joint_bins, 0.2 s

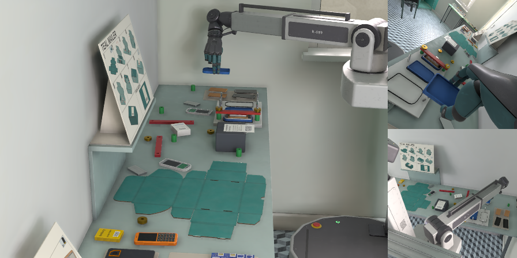R joints 25 88 232 33 -106 -116, 673 -187 177, 1 0 -100, -9 100 0, 53, tips 15 12 122, 23 81 123, 6 81 123, -8 28 64, -17 31 56. Torso joints 697. Base. Camera 271 2451 941, 17 -91 -37, -98 -19 0

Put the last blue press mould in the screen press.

134 123 97 125 129 120 106 128 128 128 128 128 128 128 128 128 128 128 128 128 128 128 128 128 128 128
